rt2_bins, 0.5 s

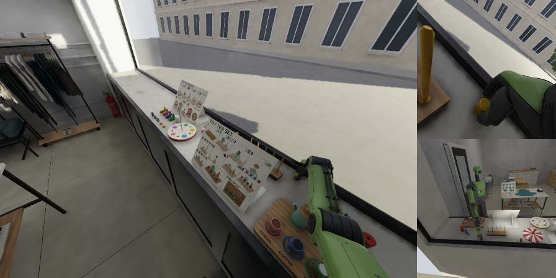R 738 -281 35, 0 0 -100, 97 -26 1, 43, tips 15 18 125, 24 75 125, 6 76 126, -10 40 66. Base. Camera 131 29 672, 73 26 -63, 34 -94 0

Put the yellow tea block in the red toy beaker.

0 128 128 127 128 128 128 170 128 132 128 128 125 128 128 123 128 128 128 128 128 128 128
